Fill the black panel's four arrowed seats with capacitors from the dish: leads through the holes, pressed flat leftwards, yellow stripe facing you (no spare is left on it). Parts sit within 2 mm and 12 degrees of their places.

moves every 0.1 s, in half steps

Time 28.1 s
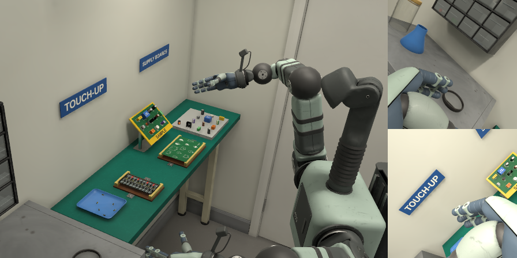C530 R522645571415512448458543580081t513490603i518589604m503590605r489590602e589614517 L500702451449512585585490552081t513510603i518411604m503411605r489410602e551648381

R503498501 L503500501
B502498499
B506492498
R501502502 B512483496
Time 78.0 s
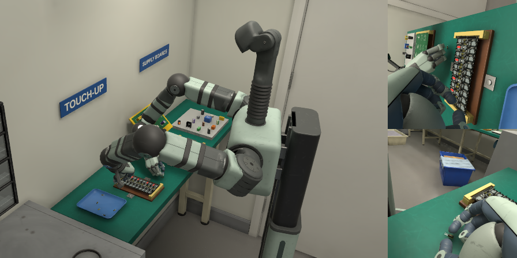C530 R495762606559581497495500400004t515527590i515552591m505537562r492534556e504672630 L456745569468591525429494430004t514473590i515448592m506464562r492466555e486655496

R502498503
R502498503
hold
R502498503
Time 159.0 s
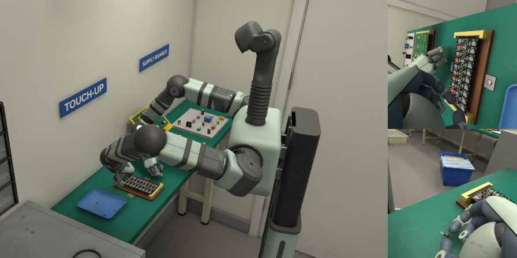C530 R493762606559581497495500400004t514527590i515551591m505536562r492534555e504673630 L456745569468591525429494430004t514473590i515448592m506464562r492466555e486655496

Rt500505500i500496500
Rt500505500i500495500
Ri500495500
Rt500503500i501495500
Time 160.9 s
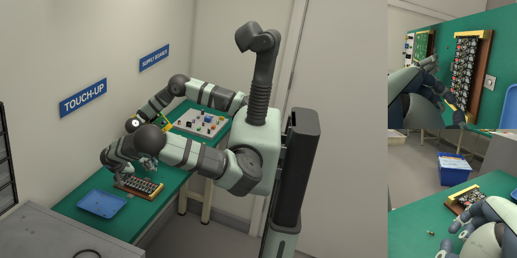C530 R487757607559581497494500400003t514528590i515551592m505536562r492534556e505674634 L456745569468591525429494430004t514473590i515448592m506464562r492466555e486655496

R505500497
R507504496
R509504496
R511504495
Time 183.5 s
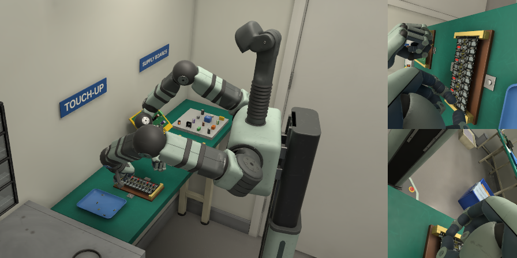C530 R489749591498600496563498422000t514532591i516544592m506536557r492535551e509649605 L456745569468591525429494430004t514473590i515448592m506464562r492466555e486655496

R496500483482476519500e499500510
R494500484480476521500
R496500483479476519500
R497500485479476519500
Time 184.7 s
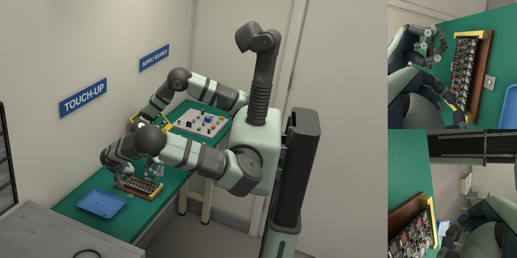C530 R483751579482578440595497468000t514532591i516544592m506536557r492535551e505660616 L456745569468591525429494430004t514473590i515448592m506464562r492466555e486655496

R494508487476476507500e491554544
R498516489483484507500t500504498i500498499m500501499r500500499
R500518493491492504500
R501514494
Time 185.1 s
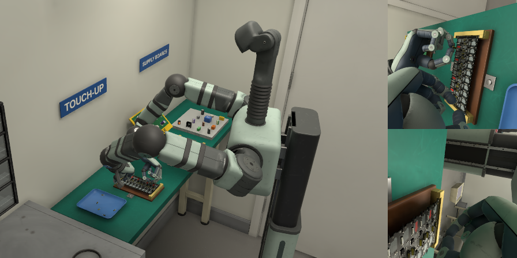C530 R482754577487570430598497479000t514532590i516545592m506537556r492535550e503669622 L456745569468591525429494430004t514473590i515448592m506464562r492466555e486655496

R501506497
hold
R504500499
hold
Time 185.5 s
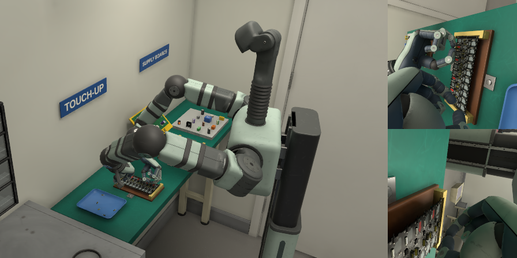C530 R482754577486570430598497478000t514532590i516545592m506537556r492535550e503670622 L456745569468591525429494430004t514473590i515448592m506464562r492466555e486655496

hold
R503488501
R505478504502504499500
R507478507511512495500
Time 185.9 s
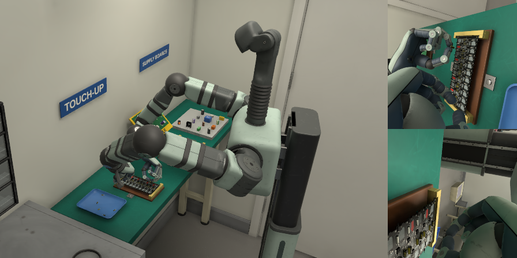C530 R483752578485571431597497476000t514532590i516545592m506537556r492535550e503668622 L456745569468591525429494430004t514473590i515448592m506464562r492466555e486655496

R508486509520522494500
R509492511524526493500
R509494511523528492500
R511494512522528490500
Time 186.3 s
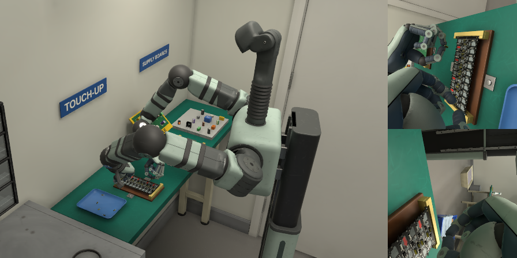C530 R484751580478583448590497457000t514532590i516545592m506537556r492535550e506658617 L456745568468591525429494430004t514473590i515448592m506464562r492466555e486655496

R509494513522528490500
R509492513521526488500
R511490512520526487500
R509492511520526487500
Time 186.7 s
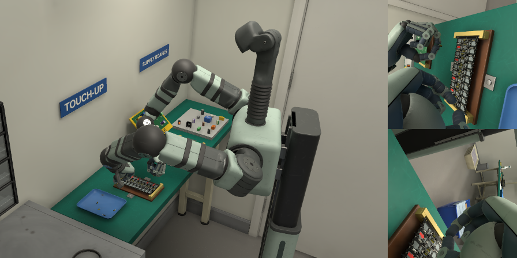C530 R486749584478592467579497439000t514532590i516545592m506537556r492535550e508650614 L456745569468591525429494430004t514473590i515448592m506464562r492466555e486655496

R508492512520526487500
R508494512519526485500
R508496512516526484500
R506496513515528483500
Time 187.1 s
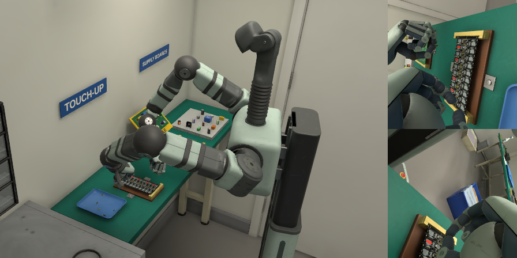C530 R487749587484597483565498424000t514532590i516545592m506537556r492535550e511646612 L456745568468591525429494430004t514473590i515448592m506464562r492466555e486655496

R506498513516528480500
R506498513516526480500
R506498513514526481500
R507498514511528481500
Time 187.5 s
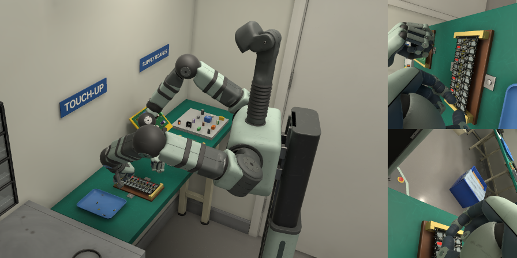C530 R488749590497600496548498412000t514532590i516545592m506537556r492535550e511645613 L456745568468591525429494430004t514473590i515448592m506464562r492466555e486655496

R507500514510528479500
R507500514512526478500
R506502513512526478500
R504506514509526477500
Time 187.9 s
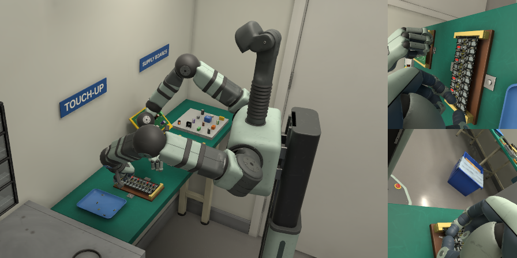C530 R490749593512599503532499405000t514532590i516545592m506537556r492535550e511646616 L456745569468591525429494430004t514473590i515448592m506464562r492466555e486655496

R506510516506526477500
R507514517504528478500
R506518516504528478500
R507520514503526476500
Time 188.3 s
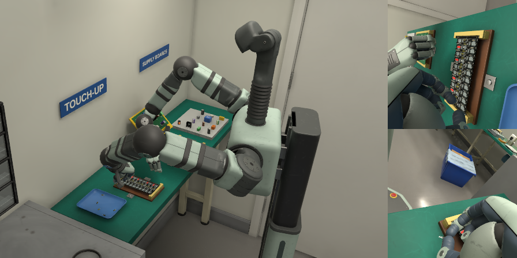C530 R491752597530595503511499401000t514532590i516545592m506537556r492535550e510651623 L456745569468591525429494430004t514473590i515448592m506464562r492466555e486655496

R506520516503526476500
R507522517501526476500
R507524517498528475500
R507524517497528478500
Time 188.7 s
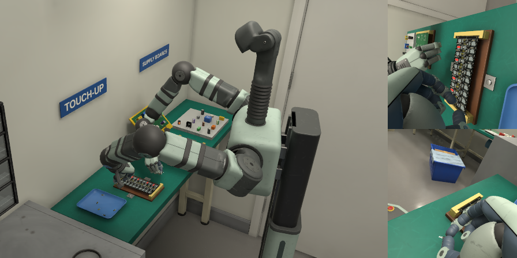C530 R493757601549587494488499401000t514532590i516545592m506537556r492535550e509659632 L456745569468591525429494430004t514473590i515448592m506464562r492466555e486655496

R506524516498524479500
R505528511499518484500
R504528507498512489500
R504520502499506496500
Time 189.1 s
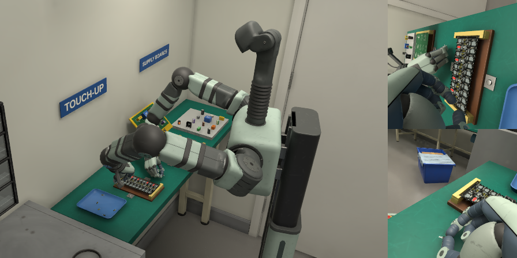C530 R493763603557581486476500403000t514532590i516545592m506537556r492535550e509668638 L456745569468591525429494430004t514473590i515448592m506464562r492466555e486655496

R503512501
R502506499
hold
R502500499
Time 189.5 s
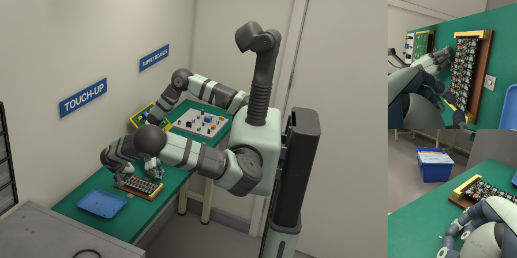C530 R493765603557581486476500403000t514532590i516545592m506537556r492535550e508670639 L456745569468591525429494430004t514473590i515448592m506464562r492466555e486655496

hold
hold
Rt501502499
Rt500501500i500499500
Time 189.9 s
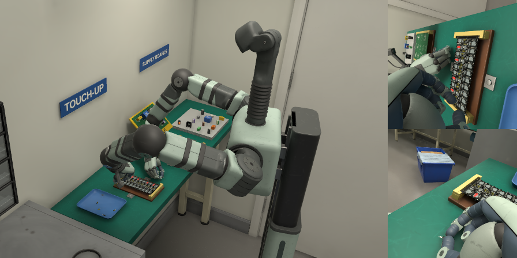C530 R493765603557581486476500403000t514532590i516545592m506537556r492535550e508670639 L456745569468591525429494430004t514473590i515448592m506464562r492466555e486655496

Rt500499500i500501500
hold
Rt500498500i500502500
Rt500496500i499505500m500500502r500500502
